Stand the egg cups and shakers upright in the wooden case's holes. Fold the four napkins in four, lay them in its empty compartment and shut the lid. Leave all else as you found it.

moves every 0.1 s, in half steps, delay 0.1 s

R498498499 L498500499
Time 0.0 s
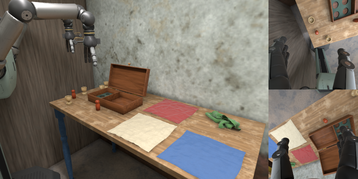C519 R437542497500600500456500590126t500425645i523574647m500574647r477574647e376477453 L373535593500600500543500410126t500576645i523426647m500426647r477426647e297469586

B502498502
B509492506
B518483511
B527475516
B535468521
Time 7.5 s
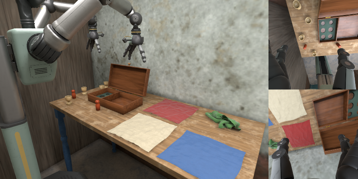C519 R502542519500600500437500578126t500424645i523602629m500574647r477602629e466461454 L419535599500600500563500422126t500576645i523398629m500426647r477398629e343453591

hold
hold
hold
hold
R494500499t500502500m500499500 L493500497500498500500t500498500m500502500
R490502499500498500500t500505500m500495500 L491504497500494500500t500495500m500505500
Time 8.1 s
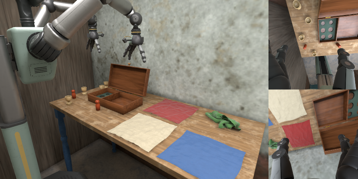C519 R502542519500600500437500578126t500424645i523602629m500574647r477602629e466460453 L418535599500600500563500422126t500576645i523398629m500426647r477398629e343452591

R482506497500494500500t500508500m500492500 L485510495500486500500t500492500m500508500
R474512500500490500500t500510500m500490500 L481518493500480500500t500490500m500510500
R467516500500488500500t500510500m500490500 L475526490500476500500t500490500m500510500
R460522500500486500500t500509500m500489500 L467530490500470500500t500491500m500511500
R451526501500484500500t500507499m500489499 L464532488500466500500t500493500m500511500
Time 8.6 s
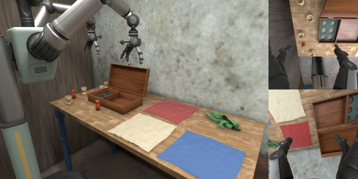C519 R497545520500600500432500573109t500435646i523602629m500562647r477602629e467461452 L415540598500600500573500432109t500565646i523398629m500438647r477398629e339455594

R443530501500482500500t500506499m500489499 L464534488500464500500t500494500m500511500
R441532500500480500500t500506500m500490500 L464534488500466500500t500494499m500511500
R439536501501478502500t500507500m500490500 L464536488500464500500t500493499m500511500
R439536501501478502500t500508500m500489500 L464536488500464500500t500492499m500511500
R439534501500478500500t500509500m500490500e502504503 L465534487500466500500t500492500m500505500
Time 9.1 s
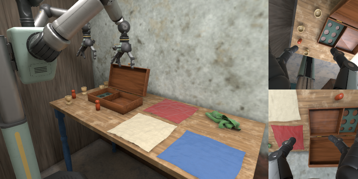C519 R483554520500600500420500560084t500445645i523602629m500546647r477602629e469463449 L405549595500600500591500459083t500555645i523398629m500454647r477398629e332461601

R436536501500478500500t500509500m500495500e500502507 L464534488500466500500t500491500m500505500
R439534501500478500500t500509500m500496500 L464534488500464500500t500491500m500504500
R438534500501478502500t500509500m500498500 L464536488500464500500t500491500
R439534501501480502500t500508499 L466536488500466500500t500496500m500501500e481516512
R439536501500480500500t500503500i500499501m500490499r500499501 L465534487500466500500t500496499i500501501m500511498r500501501
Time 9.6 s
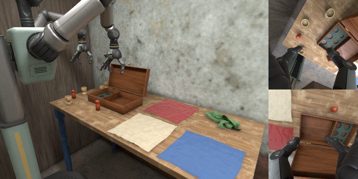C519 R466563521500600500409500542063t500456645i523602629m500537646r477602629e470464451 L396559592500600500600500492063t500543645i523398629m500463647r477398629e325467606

R441534500500478500500i500501500m500499500r500501500 L465532487500466500500t500499500i500499500m500501500r500499500
R438536500501478502500t500502500m500501500 L464536488500464500500t500496500
R439534501501478502500 L464536488501464502500
R436536501500478500500 L464536488501464502500m500498500
R441534500500480500500e493506540 L466534488500466500500
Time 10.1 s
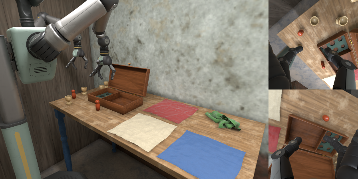C519 R450573522500600500403500523056t500461645i523602630m500535646r477602630e471467459 L386569589500600500597500525057t500539645i523397629m500465647r477397629e319473610

R438536500500478500500t500501500e492508543 L464534488500464500500
R442538502501478502500e493512545 L464534488500466500500
R452548500501480502500 L465536487500466500500
R466556498500484500500 L468538487500464500500
R480560499500488500500 L471542488500464500500e490540514
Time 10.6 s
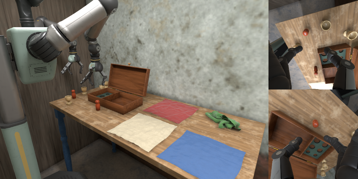C519 R435584523500600500400500504056t500462645i523602630m500535646r477602630e469470471 L377579586500600500583500555056t500538645i523397629m500464647r477397629e314480613

R490562499501490502500 L472552487500466500500e495550518
R496558498501492502500 L477570486500466500500e503552519
R501548497502494499500 L482578488500468500500e516560518
R501538497502496499500 L488572489501474502500e519556519
R499528498 L492558491502480499500e515548512
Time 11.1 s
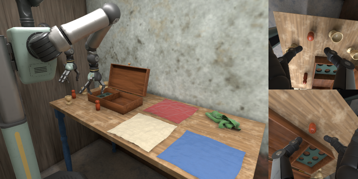C519 R432600523500600500400500494056t500462645i523602630m500535646r477602630e470480481 L371595583500600500561500579056t500538645i523397629m500464647r477397629e313494617

R501520497500498500500 L495540492502486499500e504536509
R501510497 L497522495500492500500e503524505
R499504498 L498508497500496500500
hold
L499500498
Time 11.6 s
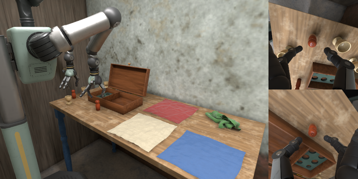C519 R432605523500600500400500493056t500462645i523602630m500535646r477602630e471484483 L369605582500600500551500586056t500538645i523397629m500464647r477397629e315502620

hold
hold
hold
R500498496 L500498496
hold
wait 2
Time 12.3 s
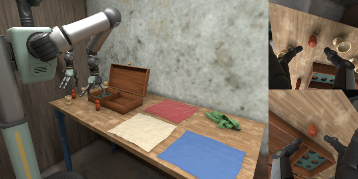C519 R432605523500600500400500493056t500462645i523602630m500535646r477602630e471484483 L369605582500600500551500586056t500538645i523397629m500464647r477397629e315502620

R498504497t500503500i500501499m500497500r500501499 L499502498t500497500m500504500
R498510497t500505500m500495500 L499510498t500495500m500505500
R501520497t500505500 L498518497t500495500m500505500
R502526499t500505500m500496500 L498526497t500495500m500504500e500526504
R501528497t500502500m500497500 L496528498i500501501m500504499r500501501e498534504
R498528497500498500500t500506499i500499500m500492499r500499500e510532505 L496528498t500493499i500503503m500510498r500503503
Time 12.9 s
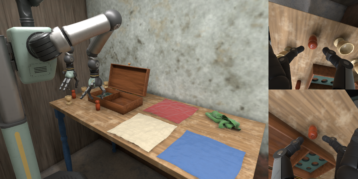C519 R432609522500600500400500493047t500466645i523601631m500531646r477601631e472487484 L369609582500600500551500586047t500533645i523397629m500469647r477397629e316505620

R498522497t500501500i500502498m500499500r500502498e515532497 L498520497t500499500i500501500m500501500r500501500
R501514497t500505499i500501499m500495499r500501499e513526494 L498514497
R501506497t500500501m500503500e506516498 Lt500501500i500498498r500498498
Rt500500501i500504496r500504496 Li500498498r500498498
Rt500499500m500503501
